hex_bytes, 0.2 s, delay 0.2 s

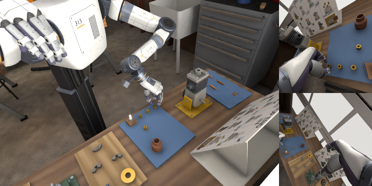R -240 174 363, 0 100 0, 91 0 -41, 96, tips 15 -12 123, 21 106 124, 4 106 125, -13 107 122, -28 104 102. L 7 622 614, 0 100 0, -93 0 38, 10, tips 15 -29 125, 15 -65 126, 6 -43 74, -10 -40 66, -21 -39 60. Base. Camera 668, -7 67 74, 99 10 0

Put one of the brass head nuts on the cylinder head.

800800800800800800000800800800800800800800800800800800800800800800803801813800800800E58800800800800800800800800800800800800800800800800800800
